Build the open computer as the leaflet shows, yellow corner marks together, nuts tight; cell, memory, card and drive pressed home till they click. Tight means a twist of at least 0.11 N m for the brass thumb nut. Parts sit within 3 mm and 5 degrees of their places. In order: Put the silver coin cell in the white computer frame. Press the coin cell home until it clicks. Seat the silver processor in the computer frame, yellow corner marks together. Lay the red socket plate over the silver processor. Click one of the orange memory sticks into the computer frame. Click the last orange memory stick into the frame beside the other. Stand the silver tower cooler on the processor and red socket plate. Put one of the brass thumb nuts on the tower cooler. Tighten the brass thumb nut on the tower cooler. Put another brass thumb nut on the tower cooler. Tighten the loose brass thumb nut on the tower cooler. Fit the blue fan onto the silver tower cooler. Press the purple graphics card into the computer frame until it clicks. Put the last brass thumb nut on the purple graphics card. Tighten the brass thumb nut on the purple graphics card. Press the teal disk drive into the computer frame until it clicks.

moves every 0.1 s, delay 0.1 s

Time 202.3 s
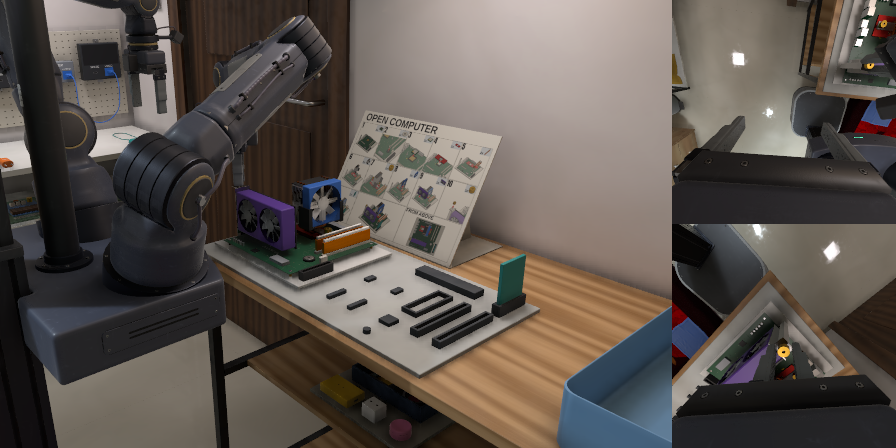C520 R445602594500600500486500599023e483524528 L394564614500600500567500425110e342486558

R500499499500448500500
R500499499500448500500
R500500499500448500500e507512501
R500500499501449500500
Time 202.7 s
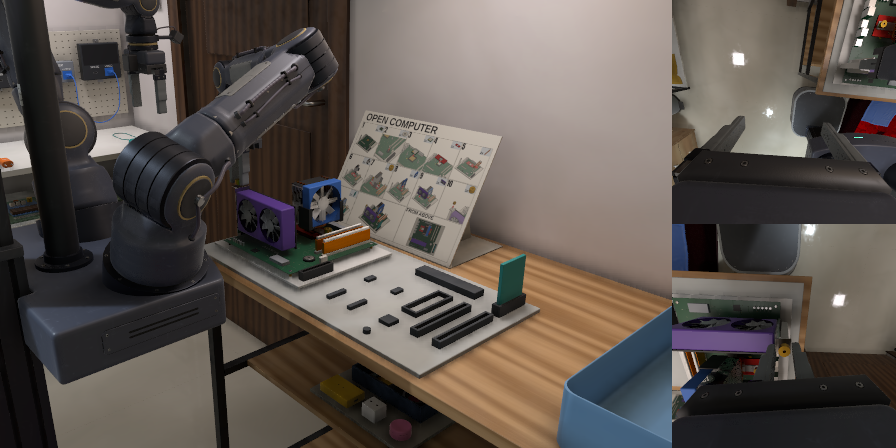C520 R445602594500600500420501559023e486529529 L394564614500600500567500425110e342485558

R500500498501452500500
R500499498500469500500
hold
R500499499500499500500
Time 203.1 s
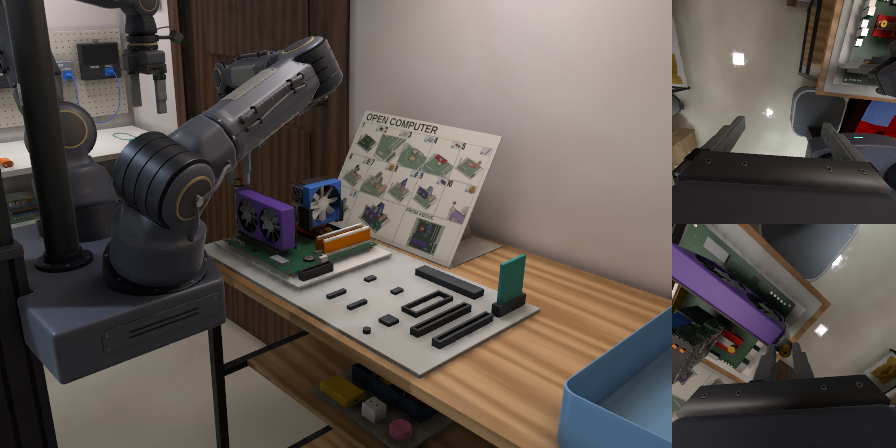C520 R446602594500600500400500508023e488532529 L394564614500600500567500425110e342485558

R500499499500500500477
hold
hold
hold
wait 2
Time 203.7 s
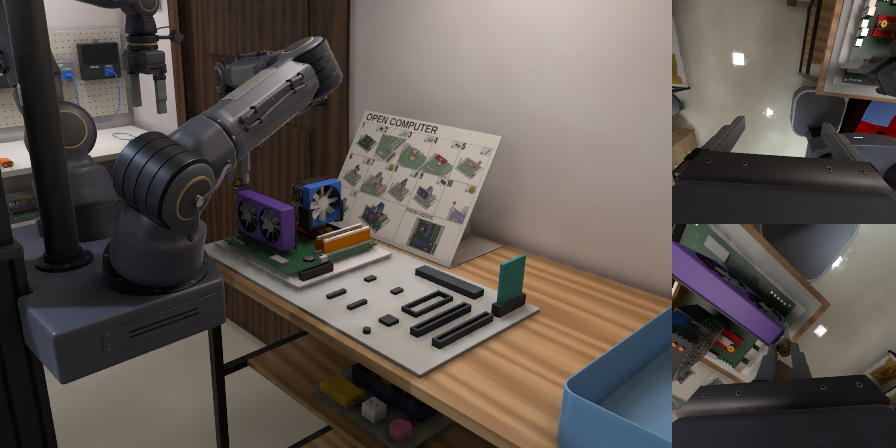C520 R445602595500600500400500508016e488532529 L393564614500600500567500425110e342485558

R501499499500504500500
R501499499500522500500e499499500
R501499499500541499500
R501499499500549499500
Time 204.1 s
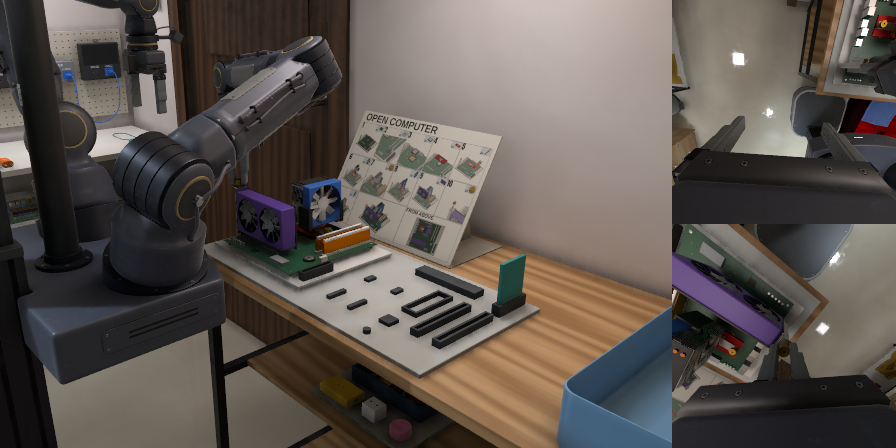C520 R445602595500600500402500521016e487532529 L393564614500600500567500425110e342485558

R501499499500551500500e495490499
R501499499500552500500
R501499499500552499500
R501499499500551499500e493491499
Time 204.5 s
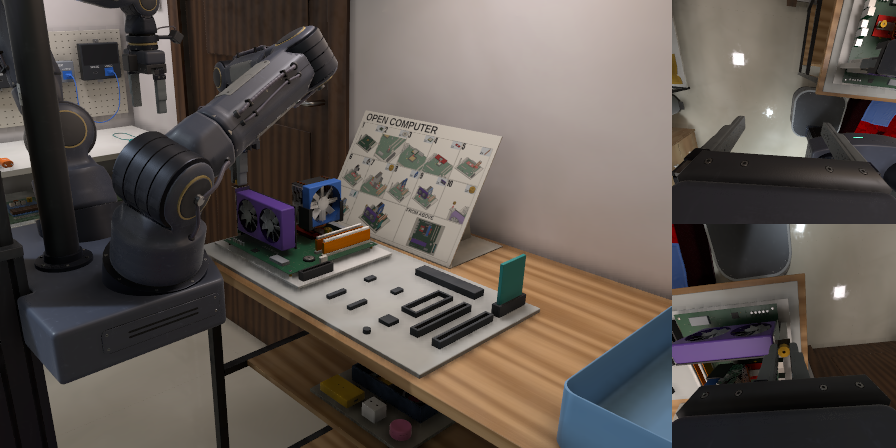C520 R445602594500600500444500583016e485527529 L394564614500600500567500425110e342485559

R500499499500551499500
R500499499500553499500
R500499499500552500500
R500499499500551500500e493492500
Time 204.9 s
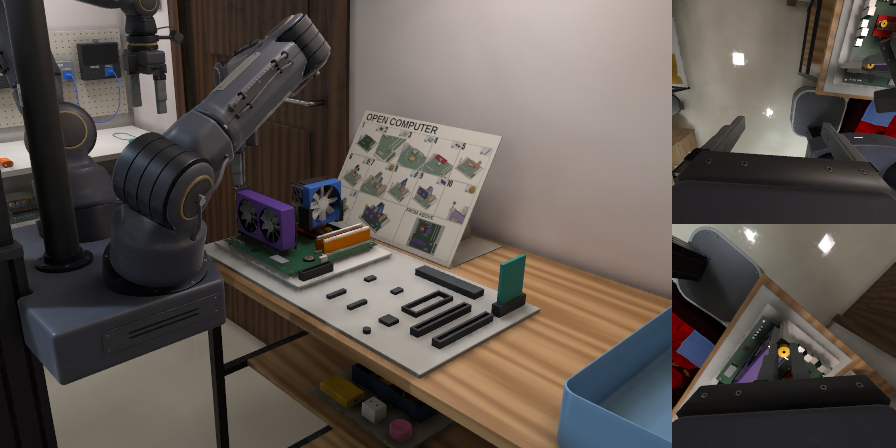C520 R445602594500600500519500598016e482523528 L394564614500600500567500425110e342486558

R500499499500551500500
R500499499500550500500
R500499499500552500500
R501499500500552500500
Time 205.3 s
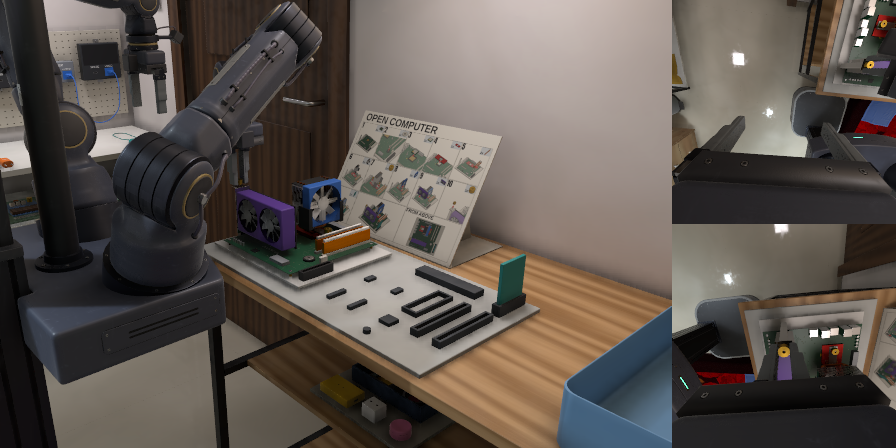C520 R445602594500600500582500557016e478518528 L394564614500600500567500425110e342485559

R501499500500552500500e490492500
R501499500500551500500
R501499500500550500500
R501499500500551500500
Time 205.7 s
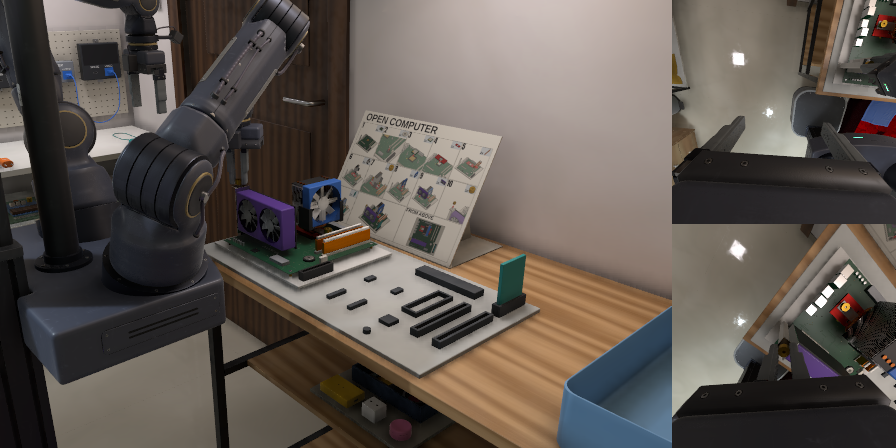C520 R445602594500600499596500474016e472513527 L394564614500600500567500425110e342485559

R501499500500552500500
R501499500500551499500e488493499
R501499500500551499500
R501499499500552499500
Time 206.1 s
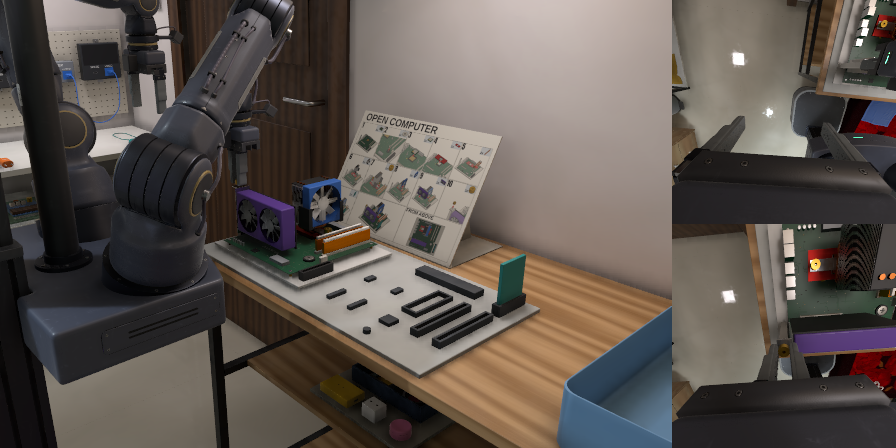C520 R445602594499600499558500419016e467510527 L393564614500600500567500425110e342485559

R501499499500551499500
R502499499500552499500
R502499499500548499500
R502499499500530499500
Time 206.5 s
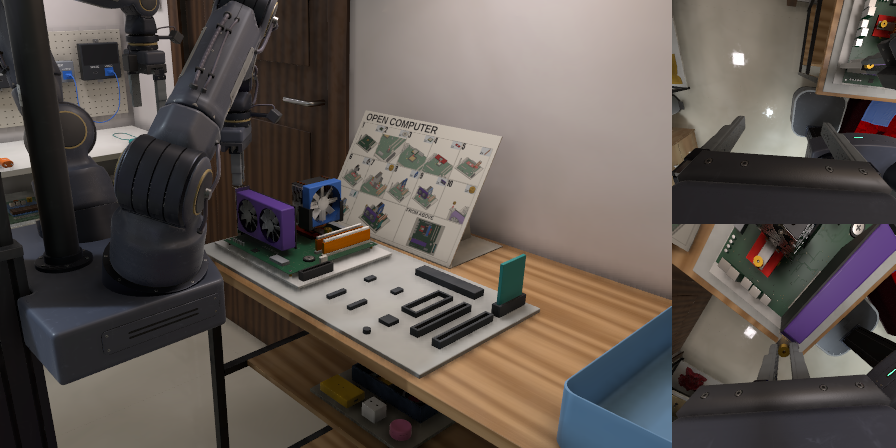C520 R445602594499600500484500401016e461507527 L394564614500600500567500425110e342486559

R502499499500511499500
hold
hold
R501499499500499499510
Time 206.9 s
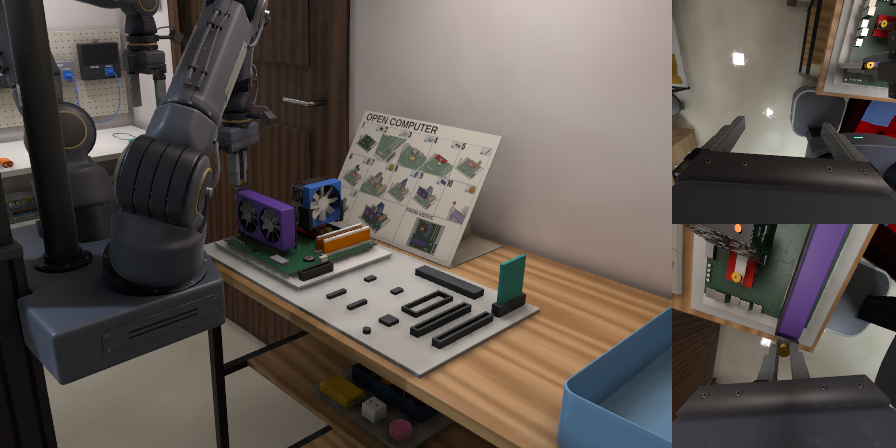C520 R445602594499600500458500409016e458505527 L394564614500600500567500425110e342486559

R501499499500499499507
hold
hold
hold
R500500498
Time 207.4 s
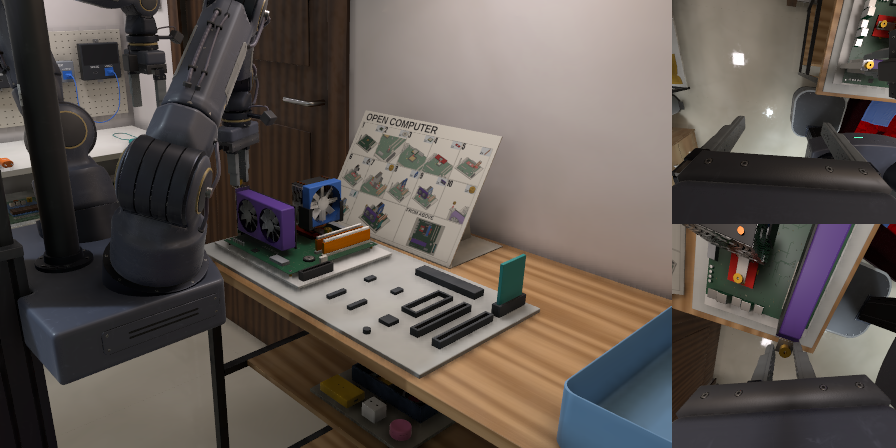C520 R446602595500600500458500409024e458505527 L394564614500600500567500425110e342486559

R500500498500496500500
R500500499500478500500e511505501
R500500499500459500500
R500499499500450501500
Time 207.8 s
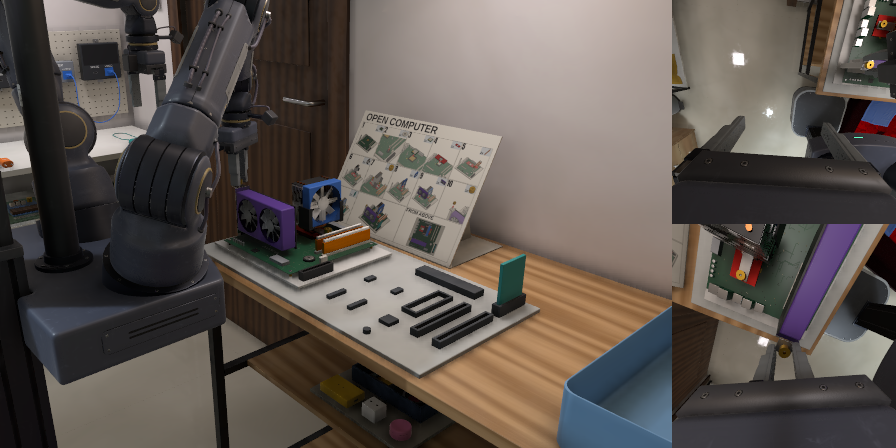C520 R445602594500600500472500404023e459506527 L393564614500600500567500425110e342486558

R500499498500449500500
R500499498500448500500
R500499499500449500500
R500499499500448500500e516510501
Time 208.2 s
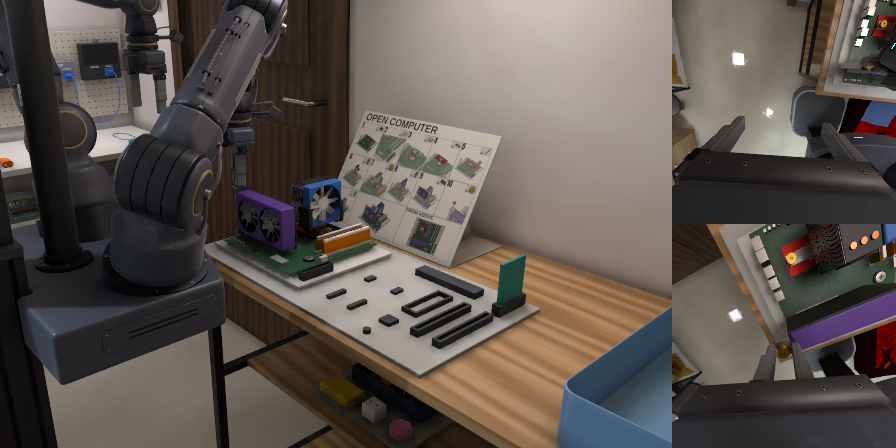C520 R445602594500600500546500411023e466509527 L394564614500600500567500425110e342486558

R500499499500448500500
R500500499500449500500
R500500499500448500500
R500499498500448500500
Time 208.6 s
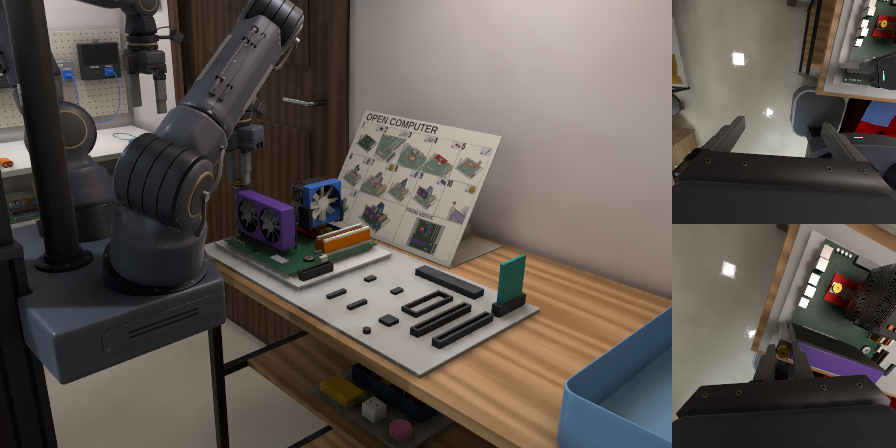C520 R445602595500600499595500470023e472513527 L394564614500600500567500425110e342485558

R500499498500448500500e514512501
R500500499500448500500
R500500499500449500500
R499499499500448500500
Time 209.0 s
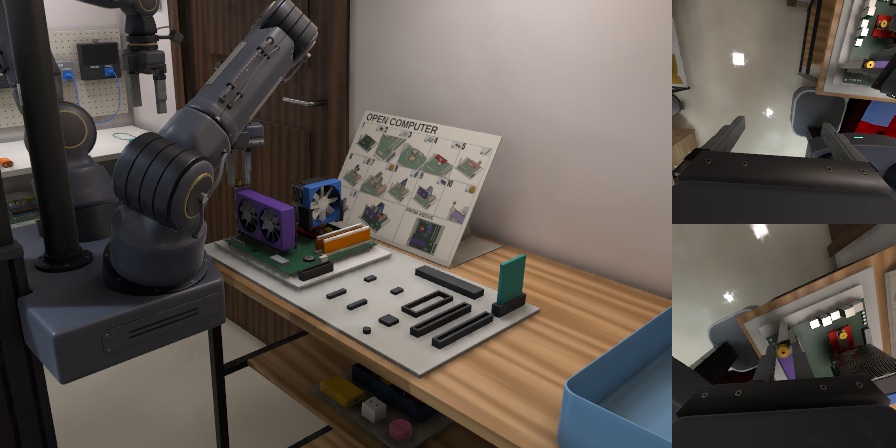C520 R446602594500600499589500546023e477518528 L394564614500600500567500425110e342485558

R500499499500449500500
R500499499500449500500e510512501
R500499498500448500500
R500499498500448500500
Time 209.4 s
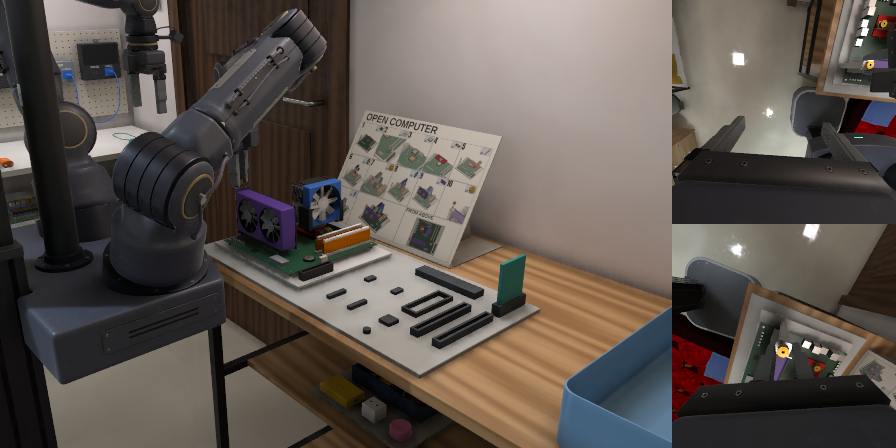C520 R445602595501600499530500595023e481522528 L393564614500600500567500425110e342485558

R500500499500448500500
R500500499500449501500e509513501
R500499499500448500500
R500499499501449500500
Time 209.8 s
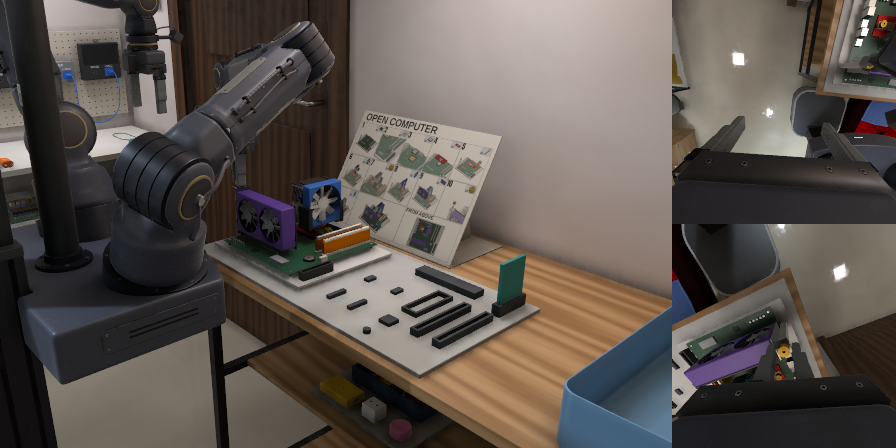C520 R446602594500600500453501588023e485527529 L393564614500600500567500425110e342485558

R499499498500452500500e506511501
R500499498500471500500
R500500499500489500500
hold
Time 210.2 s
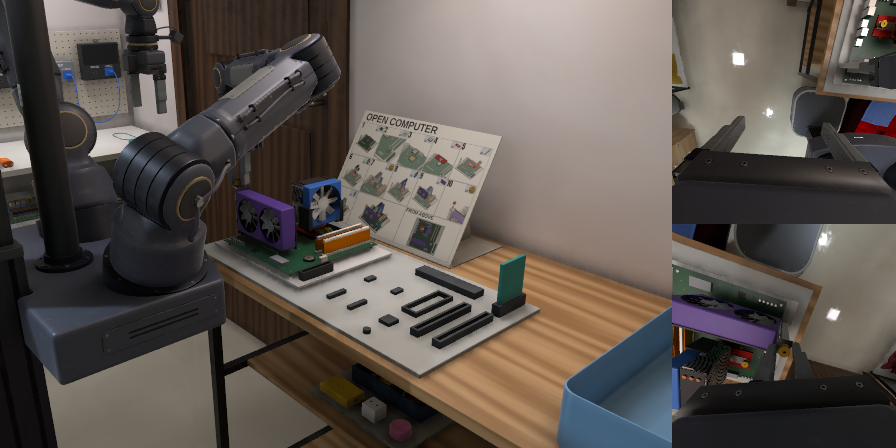C520 R446602594500600500410500543023e487531529 L394564614500600500567500425110e342486558

R500499499500500500477
hold
hold
hold
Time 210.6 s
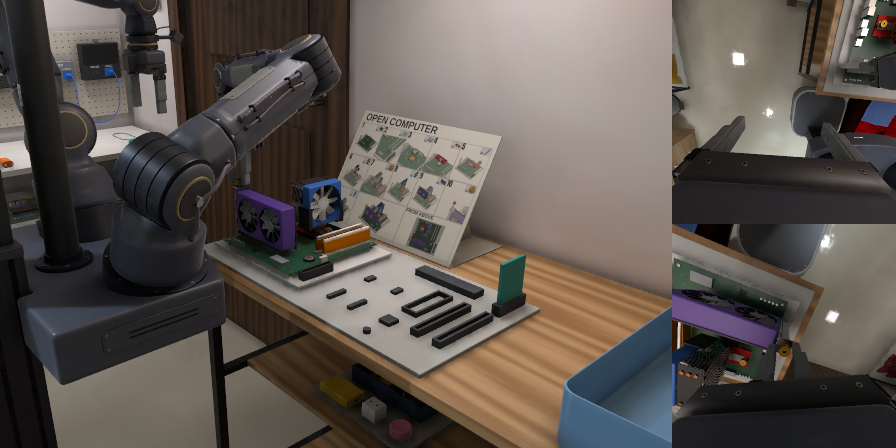C520 R445602595500600500409500541017e487531529 L394564614500600500567500425110e342486558

R501500498500504500500
R500500498500522500500
R500500498500542500500
R500500498500551500500
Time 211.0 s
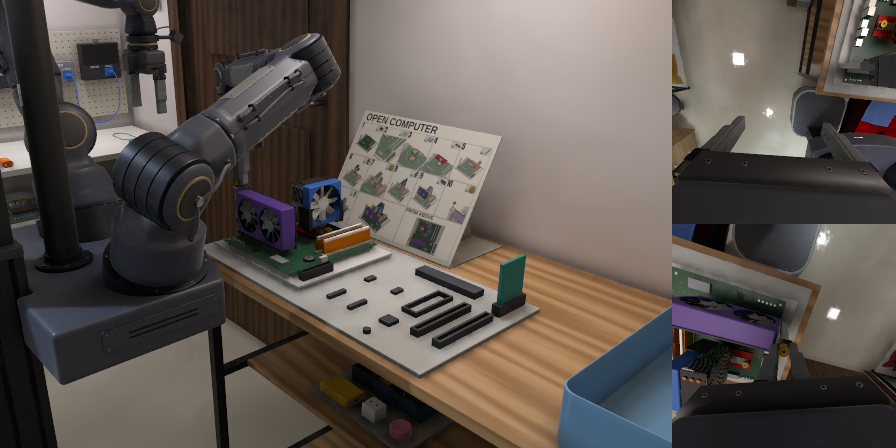C520 R445602595500600500415500553016e486530529 L394564614500600500567500425110e342486558

R500500498500552500500e495491499
R500500498500552500500
R500499499500551500500
R500499499500551500500e493491499
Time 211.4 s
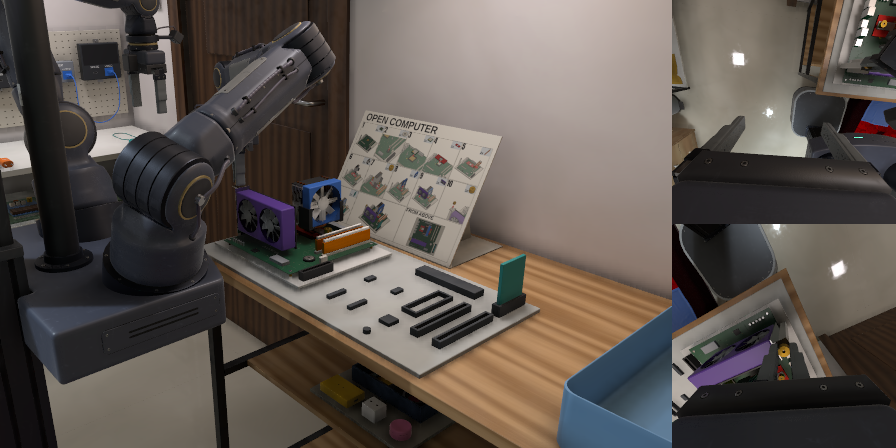C520 R446602594500600500477500597016e484525528 L394564614500600500567500425110e342485558

R500499499500553500500
R500499499500553500500
R500499499500551500500
R500499499500552500500e491492500
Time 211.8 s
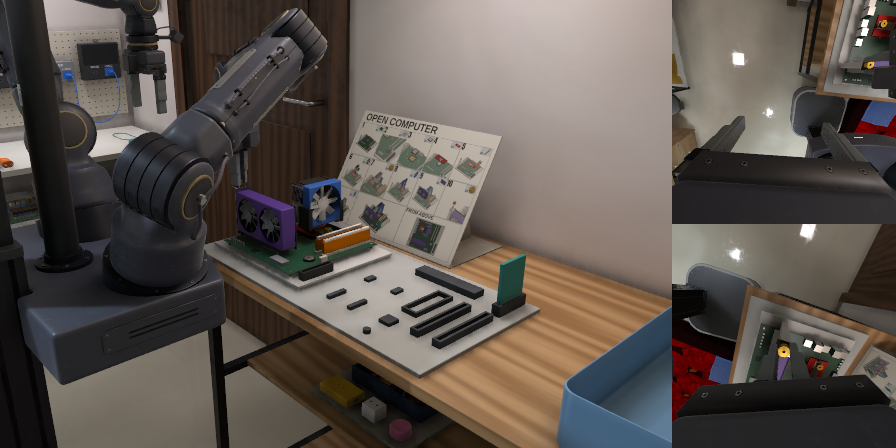C520 R445602594500600500552500585016e480521528 L394564614500600500567500425110e342485558

R500499500500551500500
R500499500500552500500
R500499500500551500500
R501499500500552500500e490492500
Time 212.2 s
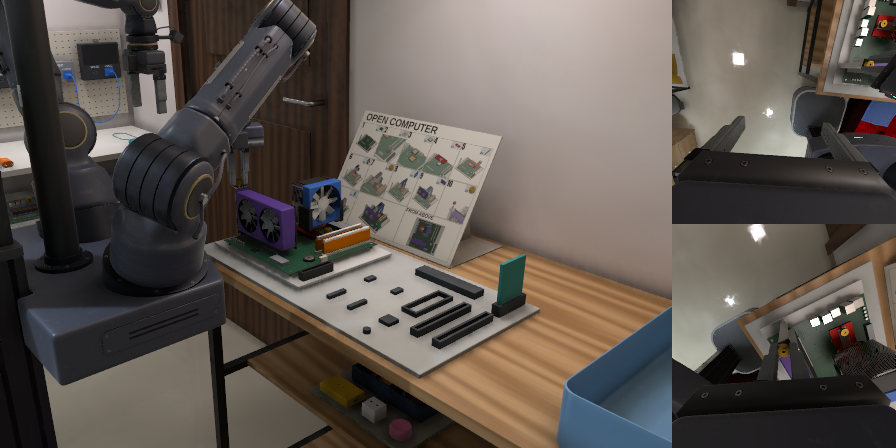C520 R445602594500600500597500523016e476516527 L394564614500600500567500425110e342486558

R501499500500552500500
R501499500500551500500
R501499500500552500500
R501499500500552499500
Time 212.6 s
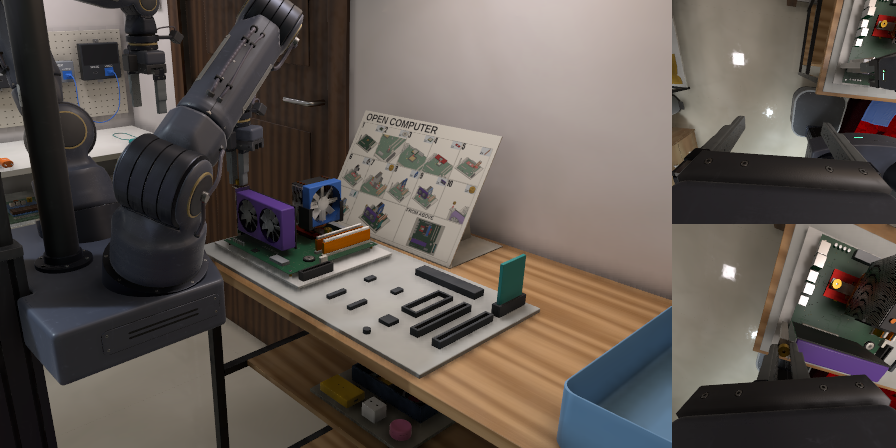C520 R445602594499600500585500448016e471512527 L393564614500600500567500425110e342486559

R502499500500552499500e488493500
R502499500500552499500
R502499500500552499500
R502499499500551499500
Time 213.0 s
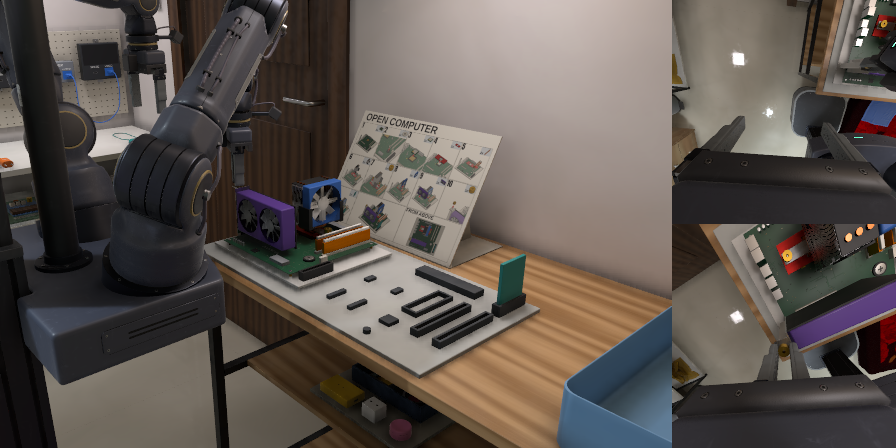C520 R445602594499600500523500403016e465509527 L393564614500600500567500425110e342486559

R502499499500548499500
R502499499500531499500
hold
hold
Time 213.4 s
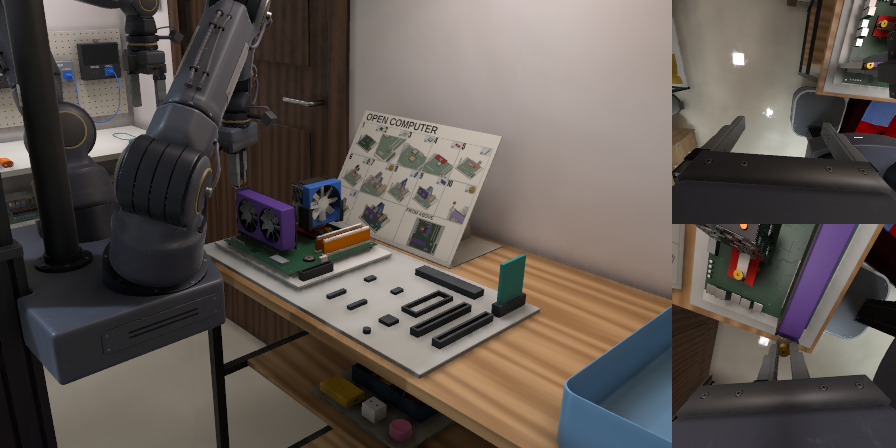C520 R445602594499600500460500408016e459506527 L393564614500600500567500425110e342486559

R502499499500500499500
hold
hold
R502499499500499500510
R502499499500499500507
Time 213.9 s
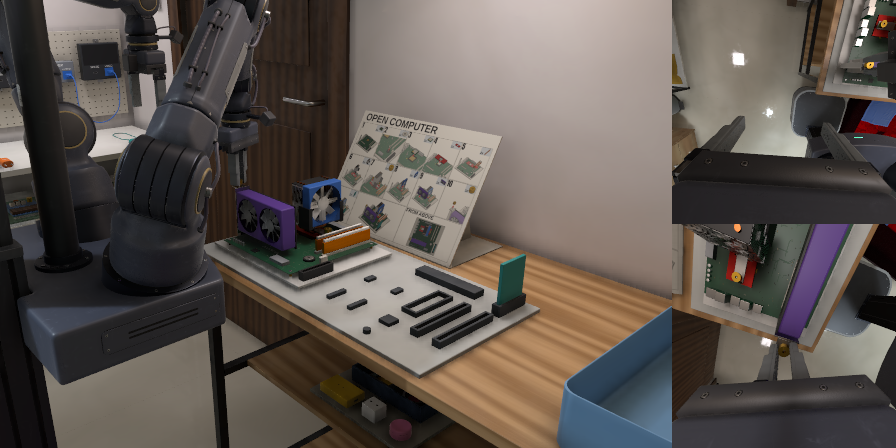C520 R445602594499600500458500409016e458506527 L393564614500600500567500425110e342486559

hold
hold
hold
hold
hold
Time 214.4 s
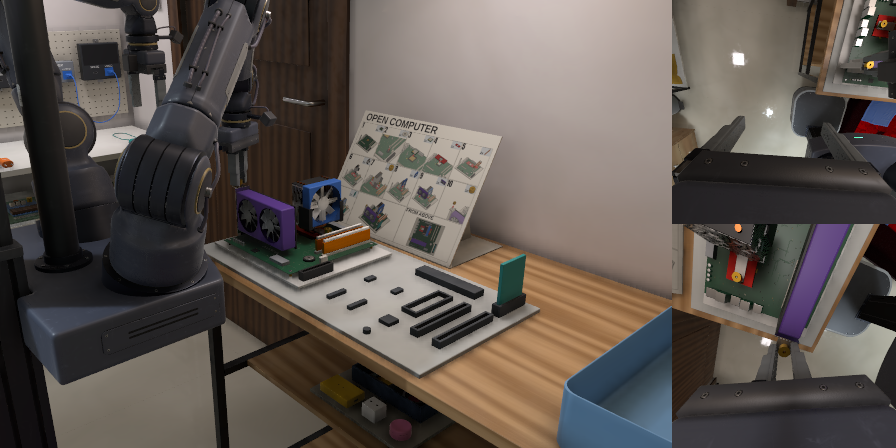C520 R445602595499600501458500409022e458506527 L394564614500600500567500425110e342486559

hold
hold
hold
R500500498500496500500
R500500498500478500500
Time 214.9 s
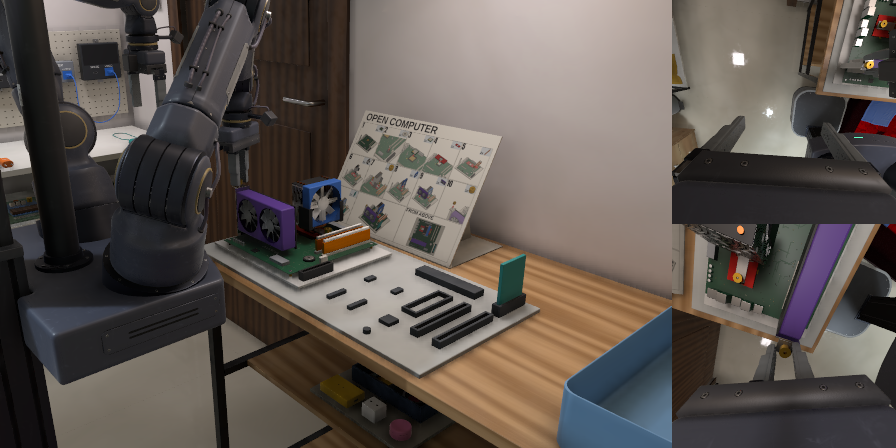C520 R446602595499600500459500409023e459506527 L394564614500600500567500425110e342486558

R500500498500459500500e515507501
R500499499500450500500
R500499499500449500500
R499499499500448500500
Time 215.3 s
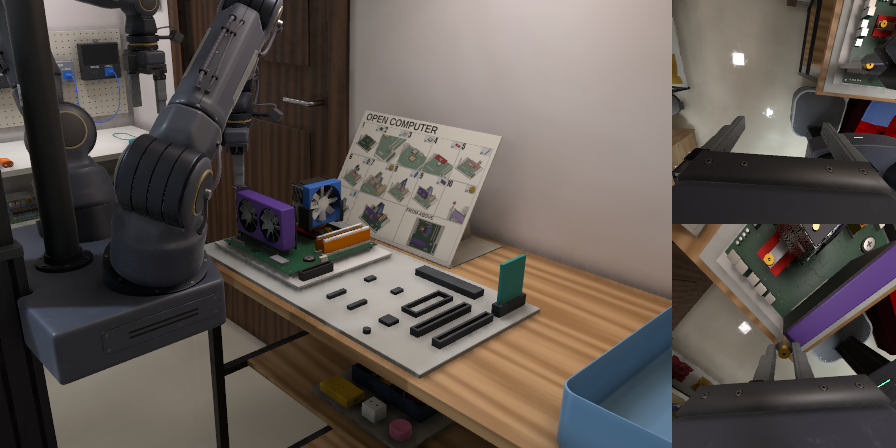C520 R446602594499600500518500402023e463508527 L394564614500600500567500425110e342486558

R500499499501447500500e516510501
R500499499501448500500
R500500498500449500500
R500500498500448500500
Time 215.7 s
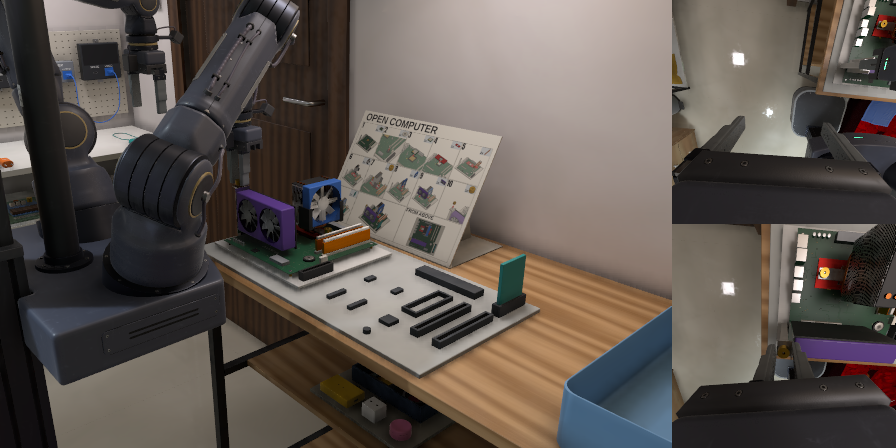C520 R445602595500600500583500444023e470512527 L394564614500600500567500425110e342486558

R500499499500449500500
R500499499500448500500e513512502
R500499499500447500500
R500500499500449500500
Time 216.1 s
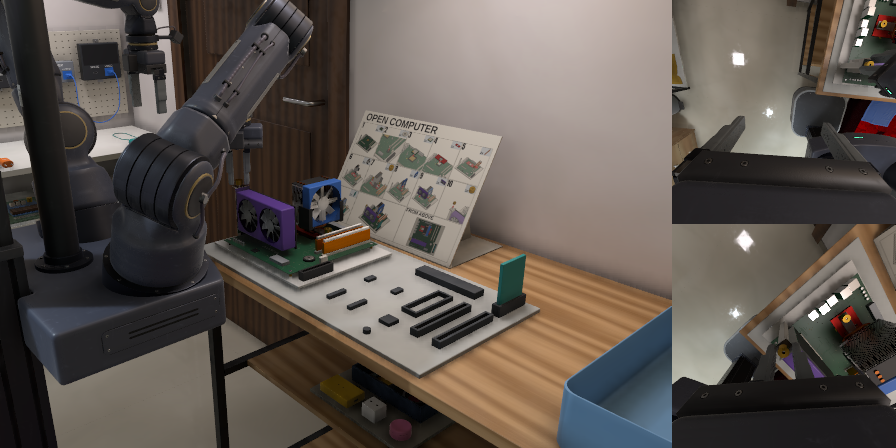C520 R445602594500600499598500520023e475516527 L394564614500600500567500425110e342486558

R500499499500449500500
R500499498501448500500e512512501
R500499498501448500500
R500500499500449500500
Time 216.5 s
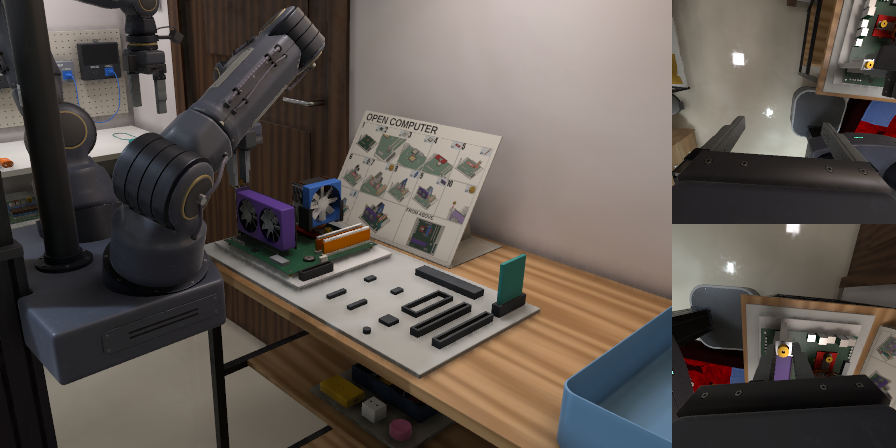C520 R446602594500600500556500583023e480521528 L394564614500600500567500425110e342486558

R500500499500449500500
R500499499500449500500
R500499498500448500500e508512502
R500500499501448500500
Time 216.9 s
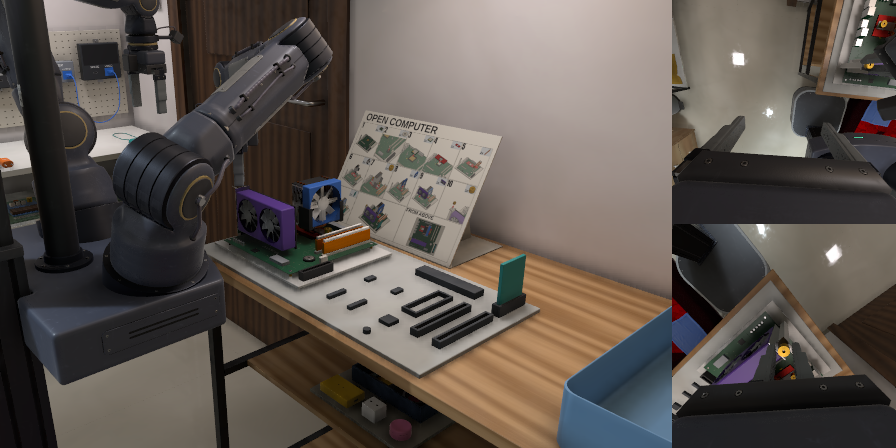C520 R446602594500600499481501598023e483525528 L394564614500600500567500425110e342486558

R500499499501449500500
R499499499500448500500e506512502
R499499498500452500500
R500500499500470500500
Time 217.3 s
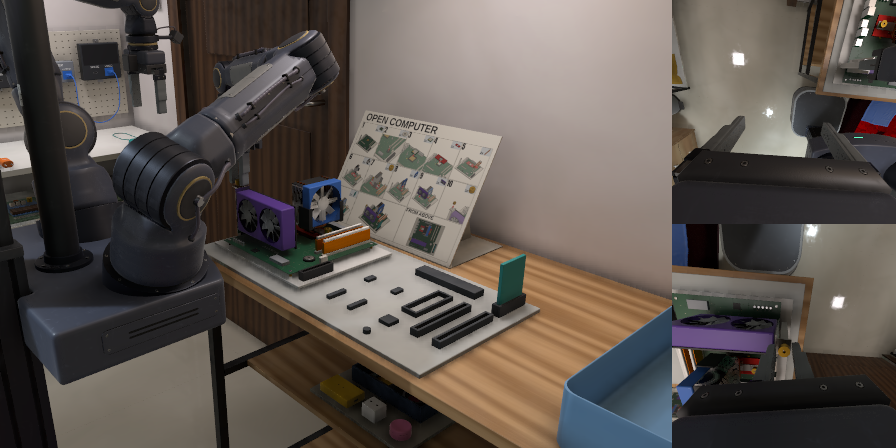C520 R445602595500600500418500557023e486530529 L394564614500600500567500425110e342486558

hold
hold
R500499499501500500477
hold
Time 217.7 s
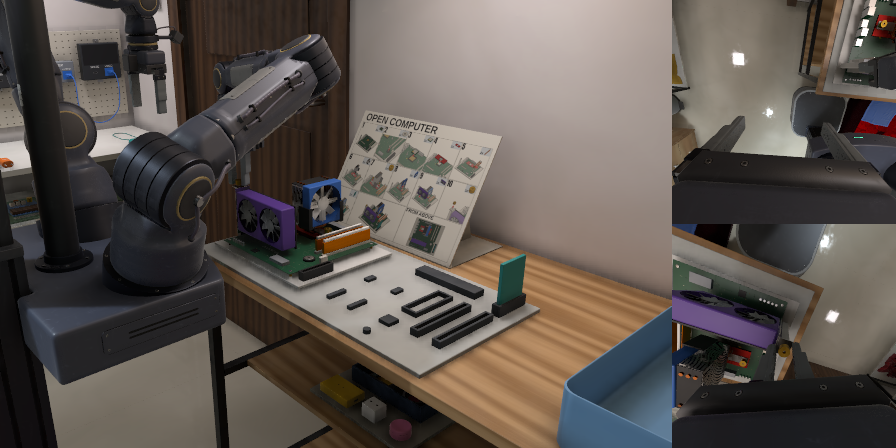C520 R445602595500600500409500541023e487531529 L394564614500600500567500425110e342486558

hold
R500499498
hold
hold
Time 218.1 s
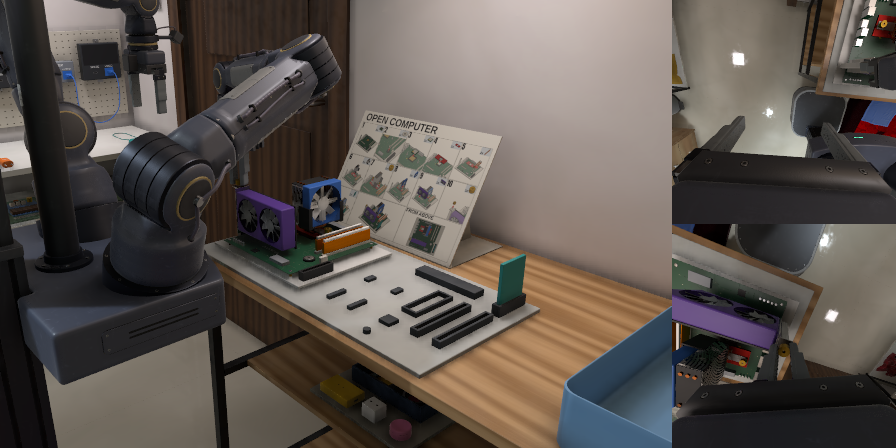C520 R445602595500600501409500541016e487531529 L393564614500600500567500425110e342486558

R500499498500504500500
R500499498500522500500
R500499498500542500500e496494500
R500499498500551500500
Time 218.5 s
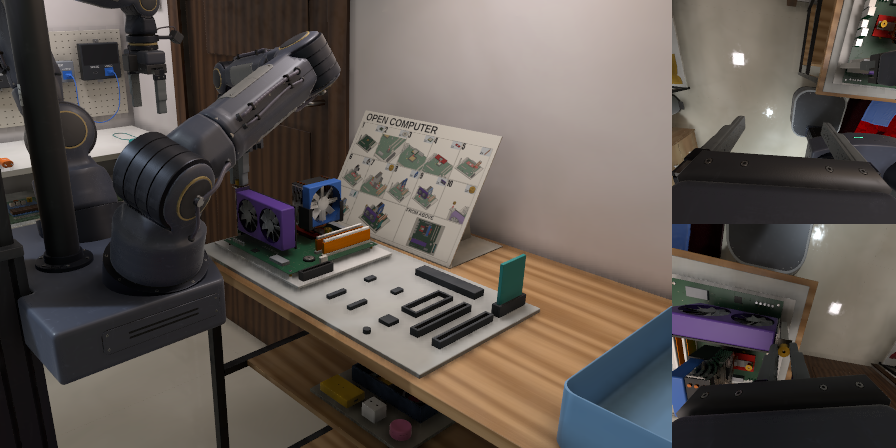C520 R445602595500600501421500561016e487530529 L394564614500600500567500425110e342486558

R500499498500553500500
R500499498500554500500
R500499499500552500500e493492500
R500499499500552500500
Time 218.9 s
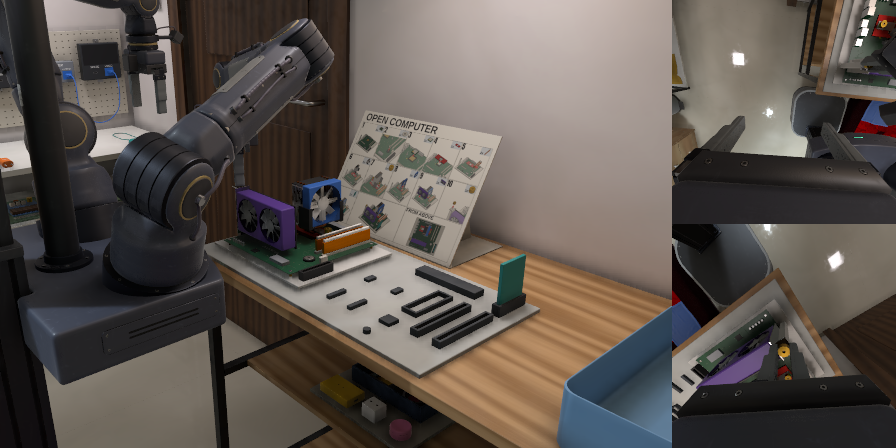C520 R446602594501600500490500599016e484525528 L394564614500600500567500425110e342486558

R500499499500553500500
R500499499500553500500
R500499499500553500500e492491500
R500499499500553500500
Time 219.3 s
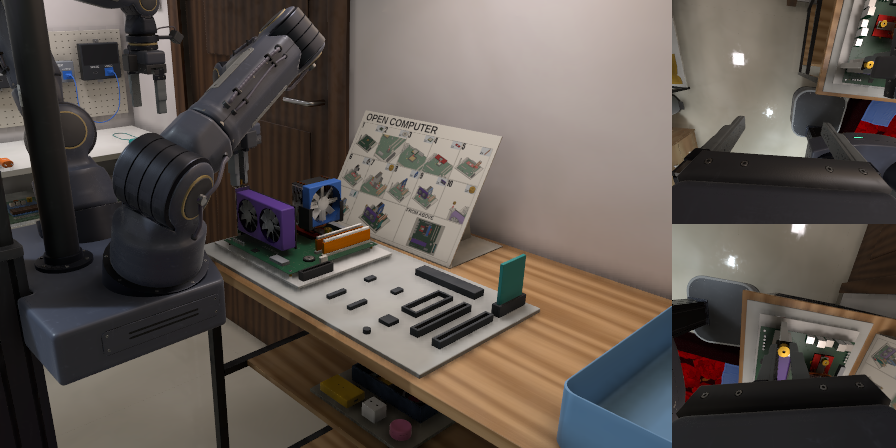C520 R445602594500600500564500577016e480521528 L394564614500600500566500425110e342486558

R500499500500553500500
R500499500500553500500
R500499500500553500500
R501499500501552500500e491492499
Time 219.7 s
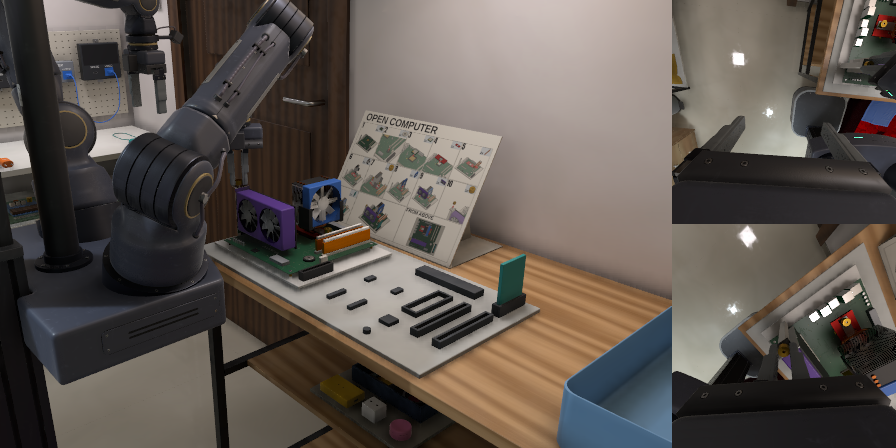C520 R445602594500600499600500507016e475516528 L393564614500600500567500425110e342485558

R501499500501552500500
R501499500500553500500
R501499500500553500500
R501499500501554499500
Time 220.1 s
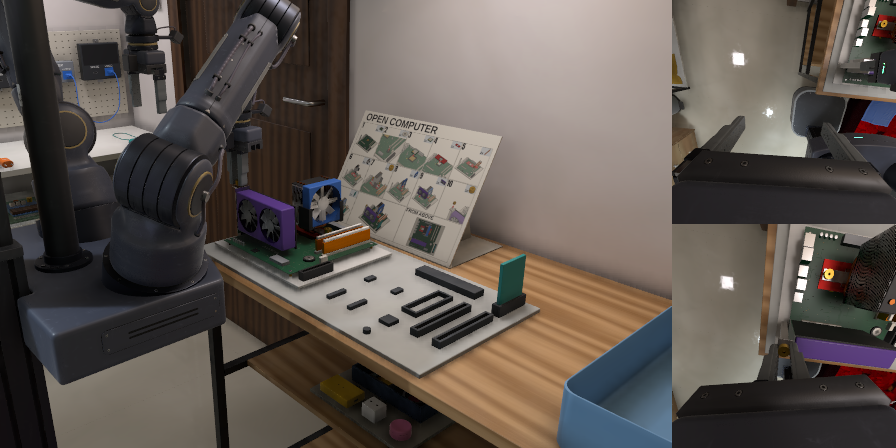C520 R445602594499600499574500433016e470512527 L393564614500600500567500425110e342485559

R502499500501553499500e487492499
R502499500500552499500
R502499499500552499500
R502499499500553499500
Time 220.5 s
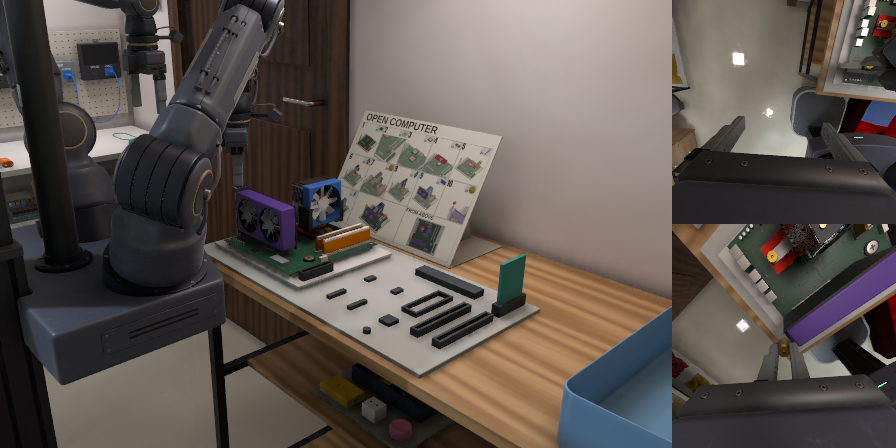C520 R445602594499600500504500400016e464508527 L393564614500600500567500425110e342486559

R502499499500550499500
R502499499500531499500
R502499499500510499500
hold
